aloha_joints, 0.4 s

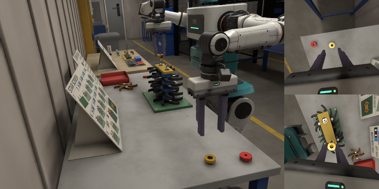R joints 107 17 -84 109 -71 95 29, 341 -15 1048, 0 0 -100, 90 -43 0, 33. L joints 81 90 -82 83 -90 89 -97, 361 608 921, -1 0 -100, 100 0 -1, 54. Torso joints 361. Base. Camera 657 1160 1272, -16 -92 -35, -98 20 -8
[1.418, 1.577, -1.437, 1.452, -1.565, 1.560, -1.693, 0.42, 1.862, 0.300, -1.464, 1.899, -1.244, 1.660, 0.498, 0.26, 0.361, 0.000, 0.000, 0.000]

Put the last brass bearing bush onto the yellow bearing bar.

[1.325, 1.561, -1.499, 1.424, -1.549, 1.399, -1.708, 0.42, 1.862, 0.299, -1.464, 1.897, -1.244, 1.661, 0.498, 0.18, 0.361, 0.000, 0.000, 0.000]
